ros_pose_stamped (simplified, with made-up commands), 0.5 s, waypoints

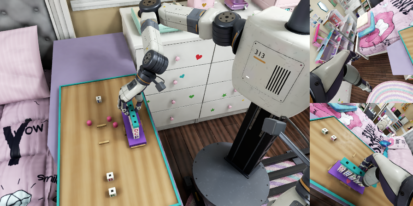R 454 -313 870, 0 2 -100, 94 -33 0, 18, tips 15 30 124, 21 63 125, 4 63 125, -13 61 122, -28 61 109. L 575 244 1093, 0 0 -100, -100 0 0, 96, tips 15 12 123, 21 -106 124, 4 -106 125, -13 -107 122, -28 -104 102. Base. Camera 779 212 1546, -45 -53 -72, -77 64 1
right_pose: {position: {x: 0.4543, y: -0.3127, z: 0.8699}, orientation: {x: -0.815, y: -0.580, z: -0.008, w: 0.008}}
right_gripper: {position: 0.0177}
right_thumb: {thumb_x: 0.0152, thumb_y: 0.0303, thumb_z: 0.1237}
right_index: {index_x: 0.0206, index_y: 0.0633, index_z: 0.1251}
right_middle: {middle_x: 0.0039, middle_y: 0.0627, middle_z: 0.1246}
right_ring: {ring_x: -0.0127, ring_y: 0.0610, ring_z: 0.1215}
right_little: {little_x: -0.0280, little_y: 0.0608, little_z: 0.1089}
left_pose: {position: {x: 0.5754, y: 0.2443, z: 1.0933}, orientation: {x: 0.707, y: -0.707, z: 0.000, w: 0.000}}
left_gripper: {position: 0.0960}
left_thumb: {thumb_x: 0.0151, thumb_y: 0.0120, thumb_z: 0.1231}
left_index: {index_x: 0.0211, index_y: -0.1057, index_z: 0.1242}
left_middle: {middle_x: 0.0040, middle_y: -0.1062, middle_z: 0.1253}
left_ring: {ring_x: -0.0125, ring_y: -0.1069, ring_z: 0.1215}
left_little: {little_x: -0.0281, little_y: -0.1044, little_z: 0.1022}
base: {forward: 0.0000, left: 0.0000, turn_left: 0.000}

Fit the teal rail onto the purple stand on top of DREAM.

right_pose: {position: {x: 0.4538, y: -0.3123, z: 0.8575}, orientation: {x: -0.815, y: -0.579, z: -0.009, w: 0.008}}
right_gripper: {position: 0.0027}
right_thumb: {thumb_x: 0.0132, thumb_y: 0.0413, thumb_z: 0.1207}
right_index: {index_x: 0.0211, index_y: 0.0571, index_z: 0.1232}
right_middle: {middle_x: 0.0040, middle_y: 0.0605, middle_z: 0.1239}
right_ring: {ring_x: -0.0125, ring_y: 0.0591, ring_z: 0.1212}
right_little: {little_x: -0.0279, little_y: 0.0616, little_z: 0.1089}
left_pose: {position: {x: 0.5753, y: 0.2442, z: 1.0934}, orientation: {x: 0.707, y: -0.707, z: 0.000, w: 0.000}}
